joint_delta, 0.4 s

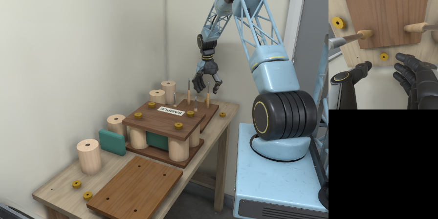R joints 68 47 2 86 -9 43 -39, 348 -725 89, -5 -9 -99, 93 -36 -1, 61, tips 0 -44 176, 30 41 178, 0 41 178, -30 41 178. Torso joints 503. Base. Camera 197 785 754, 23 -85 -47, -97 -25 -3

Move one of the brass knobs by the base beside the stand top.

R508525502491519483516501t500500500i500500500m500501500r500500500 B500500500
